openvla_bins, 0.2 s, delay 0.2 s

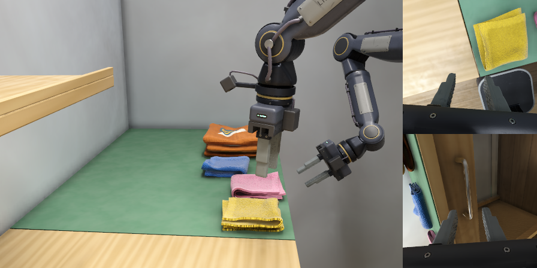R 310 128 1266, -84 53 14, 55 82 14, 38. L 121 59 785, -6 96 29, 47 -23 85, 43. Base. Camera 1192, -2 -97 -25

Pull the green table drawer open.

119 133 131 128 128 128 69 128 128 128 128 128 128 100 128 128 128
